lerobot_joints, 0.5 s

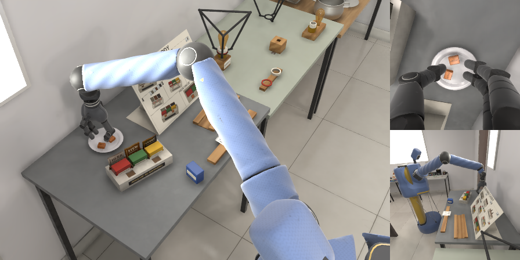R joints -53 132 24 72 -62 33 122, 819 -719 68, 0 0 -100, 97 -25 0, 39, tips 0 -31 177, 15 30 178, -15 30 178. Torso joints 609. Base. Camera 217 375 1333, 12 -68 -72, -98 -18 0
{"j1.pos": -52.7, "j2.pos": 131.8, "j3.pos": 24.2, "j4.pos": 71.6, "j5.pos": -62.5, "j6.pos": 33.1, "j7.pos": 122.0, "grip.pos": 25, "thumb_x.pos": 0.0, "thumb_y.pos": -31.2, "thumb_z.pos": 176.7, "index_x.pos": 15.2, "index_y.pos": 29.9, "index_z.pos": 178.2, "middle_x.pos": -15.2, "middle_y.pos": 30.1, "middle_z.pos": 177.9, "t1.pos": 608.6, "forward.pos": 0.0, "left.pos": 0.0, "turn_left.pos": 0.0}

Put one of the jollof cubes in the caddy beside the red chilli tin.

{"j1.pos": -53.8, "j2.pos": 130.9, "j3.pos": 24.8, "j4.pos": 72.3, "j5.pos": -61.1, "j6.pos": 31.7, "j7.pos": 123.2, "grip.pos": 25, "thumb_x.pos": 0.0, "thumb_y.pos": -29.7, "thumb_z.pos": 176.7, "index_x.pos": 15.2, "index_y.pos": 28.2, "index_z.pos": 178.1, "middle_x.pos": -15.2, "middle_y.pos": 28.6, "middle_z.pos": 177.8, "t1.pos": 608.6, "forward.pos": -0.1, "left.pos": 0.0, "turn_left.pos": 0.0}
